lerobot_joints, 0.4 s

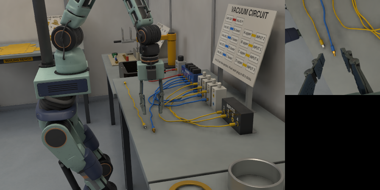R joints 21 28 -24 124 21 32 36, 322 -261 91, 0 0 -100, 99 -12 0, 49. Torso joints 392. Base. Camera 92 -1393 564, 16 93 -34, 98 -19 -5
{"j1.pos": 21.0, "j2.pos": 27.6, "j3.pos": -24.1, "j4.pos": 124.2, "j5.pos": 21.2, "j6.pos": 32.1, "j7.pos": 36.2, "grip.pos": 36, "t1.pos": 391.9, "forward.pos": 0.0, "left.pos": 0.0, "turn_left.pos": 0.0}

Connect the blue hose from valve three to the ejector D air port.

{"j1.pos": 21.4, "j2.pos": 28.9, "j3.pos": -23.2, "j4.pos": 124.5, "j5.pos": 22.2, "j6.pos": 30.5, "j7.pos": 35.7, "grip.pos": 16, "t1.pos": 391.9, "forward.pos": 0.2, "left.pos": 0.0, "turn_left.pos": 0.0}
